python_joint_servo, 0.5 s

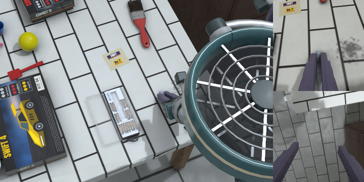R joints 92 6 -74 79 -91 105 -1, 348 0 225, 1 2 -100, 96 -26 0, 80. L joints 0 -11 19 113 5 -70 157, 400 240 17, 67 0 -74, 0 -100 0, 9. Torso joints 305. Camera -54 560 1058, 42 -22 -88, -39 -92 4
right.servo_j([1.611, 0.109, -1.295, 1.383, -1.584, 1.831, -0.026])
right.gripper.move(0.080)
left.servo_j([0.001, -0.198, 0.332, 1.971, 0.088, -1.223, 2.733])
left.gripper.move(0.009)
torso.move(0.305)

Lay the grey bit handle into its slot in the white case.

right.servo_j([1.612, 0.107, -1.295, 1.379, -1.585, 1.831, -0.027])
left.servo_j([0.071, -0.152, 0.331, 2.009, 0.085, -1.332, 2.753])
left.gripper.move(0.006)
